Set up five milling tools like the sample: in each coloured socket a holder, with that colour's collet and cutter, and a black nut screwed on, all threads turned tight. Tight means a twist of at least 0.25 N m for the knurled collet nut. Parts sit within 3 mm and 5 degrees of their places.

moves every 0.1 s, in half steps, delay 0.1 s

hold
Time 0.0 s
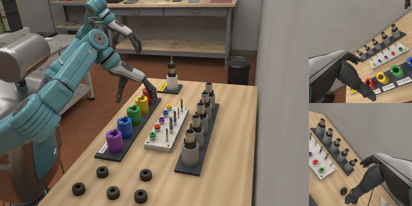C528 R475606454500600500599500489096t515488623i524605624m506606625e419585397 L460595549500600500401500511096t515512623i524395624m506394625e407590603

hold
Ri501500500
Ri502500500m501500500
Rm502500500
Rm502500500
hold
Ri501500500
hold
hold
hold
Li501500500
Li502500500m501500500
Lm502500500
Li502500500
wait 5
R500502500 L500502500
Re498498499 Le498496503
hold
R500500500e497492498 L500500500e495492504
Re497492498 Le494490505
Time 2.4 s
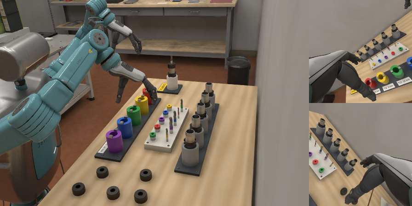C528 R475606454500600500599500489096t515488623i524605624m506606625e419584397 L460595549500600500401500511096t515512623i524395624m506394625e406589603

Re495488497 Le491488506
Re495488497 Le491488506
Re495488497 Le491488506
Re495486497 Le490484508
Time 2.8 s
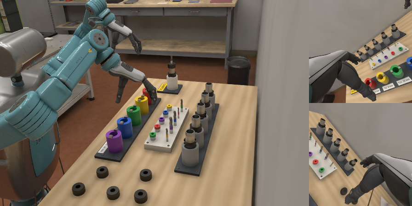C528 R475606455500600500599500489096t515488623i524605624m506606625e418581396 L460595549500600500401500511096t515512623i524395624m506394625e404586605

R500502500e495484497 L500502500e490482508
Re493482495 Le487480508
Re493482495 Le487480508
Re492480497 Le487478508
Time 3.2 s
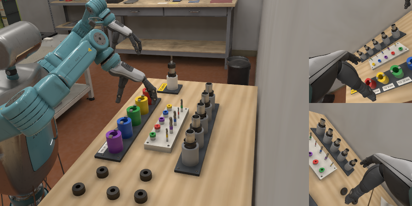C528 R475606455500600500599500489096t515488623i524605624m506606625e416578395 L460595549500600500401500511096t515512623i524395624m506394625e402582606

Re492478497 Le487476508
Re492478497 Le485474507
Re492478497 Le485474507
Re494480498 Le488476506
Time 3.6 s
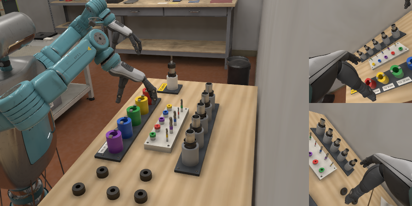C528 R475606454500600500599500489096t515488623i524605624m506606625e415573395 L460595549500600500401500511096t515512623i524395624m506394625e399577608

Re494478498 Le488474506
Re494478498 Le488472506
Re494476498 Le487470505
Re494478498 Le489472505
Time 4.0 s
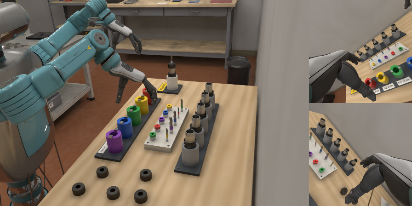C528 R475606455500600500599500489096t515488623i524605624m506606625e413568395 L460595549500600500401500511096t515512623i524395624m506394625e396571609

Re493478500 Le489472505
Re493478500 Le489472505
Re494480501 Le491472503
Re494480501 Le492474504
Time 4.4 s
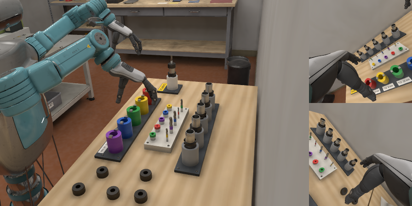C528 R475606454500600500599500489096t515488623i524605624m506606625e412563395 L460595549500600500401500511096t515512623i524395624m506394625e394565610

Re494478501 Le492472504
Re494474501 Le492468504
Re494474501 Le491464503
Re496476502 L500500500e493466503
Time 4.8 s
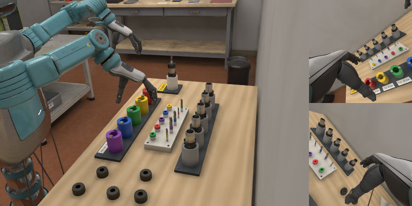C528 R475606454500600500599500489096t515488623i524605624m506606625e411558395 L460595549500600500401500511096t515512623i524395624m506394625e392558611

Re496478502 Le494468501
Re496478502 Le494470501
R500500500e496482502 Le497476501
Re496480502 L500498500e497474501
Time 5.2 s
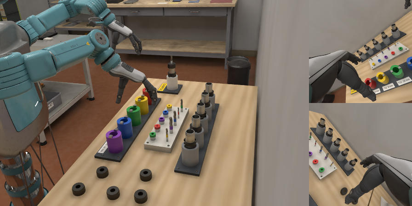C528 R475606454500600500599500489096t515488623i524605624m506606625e410554396 L460595549500600500401500511096t515512623i524395624m506394625e391552611

Re496480502 L500498500e497470501
Re498478503 Le497468501
R500498500e498480503 Le499470502
Re498480503 Le500472500
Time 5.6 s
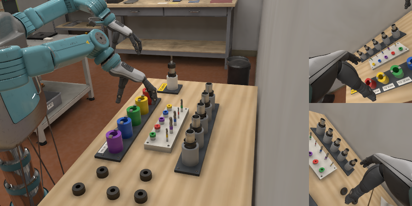C528 R475606455500600500599500489096t515488623i524605624m506606625e410550396 L460595549500600500401500511096t515512623i524395624m506394625e391546611

Re497478505 Le500468500
Re498482503 Le500472500
Re498486503 L500498500e500478500
Le501484498
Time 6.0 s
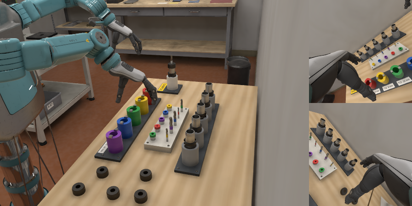C528 R475606454500600500599500489096t515488623i524605624m506606625e409546397 L460595549500600500401500511096t515512623i524395624m506394625e391540610

Re499488502 Le500484500
Re499490502 Le500486500
R500496500
Re499492502 Le500490500
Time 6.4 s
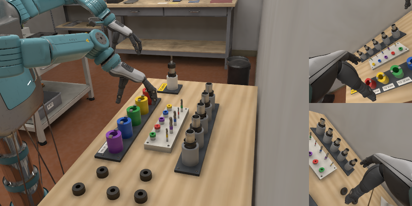C528 R475606454500600500599500489096t515488623i524605624m506606625e409544398 L460595549500600500401500511096t515512623i524395624m506394625e391537610

hold
hold
hold
hold
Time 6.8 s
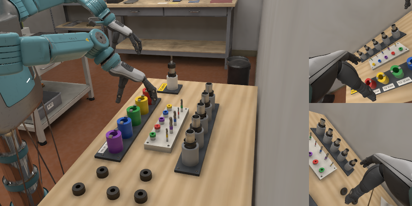C528 R475606454500600500599500489096t515488623i524605624m506606625e409543398 L460595549500600500401500511096t515512623i524395624m506394625e391536610

hold
R500498500 B502505498
B507513494
B512523490
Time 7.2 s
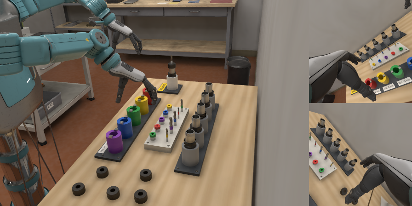C528 R476605455500600500599500488096t515488623i524605624m506606625e409543400 L461595550500600500401500512096t515512623i524395624m506394625e394536612

B517533486
B522542482
B525548479
B528552476
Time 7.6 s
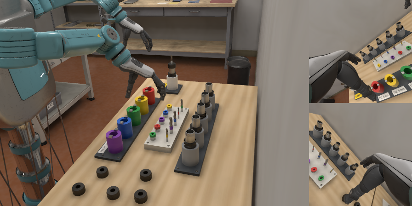C528 R487606466500600500598500482096t515488623i524605624m506606625e416543412 L478595562500600500402500518096t515512623i524395624m506394625e411536625

B529555475
B530557475
B530557475
B529554476
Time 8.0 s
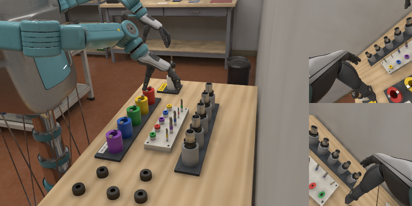C528 R500606476500600500597500475096t515488623i524605624m506606625e426543430 L498595573500600500403500524096t515512623i524395624m506394625e438536642

B526549478
B523544480
B519537483
B515528487
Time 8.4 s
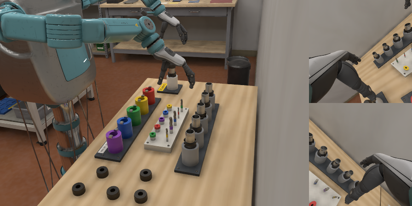C528 R513606486500600500595500469096t515488623i524605624m506606625e435543443 L517595582499600500405500531096t515512623i524395624m506394625e461536654

B510519492
B505509496
hold
hold
